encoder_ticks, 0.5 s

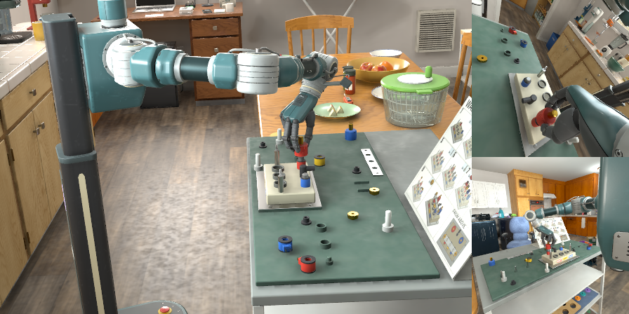R joints 90 47 -100 86 101 -116 -162, 476 -272 921, 0 0 -100, -92 -39 0, 29, tips 15 25 124, 24 69 125, 7 68 125, -10 43 56, -22 42 51. Torso joints 677. Base. Camera -216 -1800 1548, 29 88 -36, 94 -33 -5
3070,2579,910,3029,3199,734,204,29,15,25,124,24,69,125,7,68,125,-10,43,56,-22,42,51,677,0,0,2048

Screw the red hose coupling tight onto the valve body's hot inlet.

3077,2571,875,3020,3204,763,196,13,18,40,121,22,60,123,6,62,123,-10,43,56,-22,42,51,678,0,0,2048
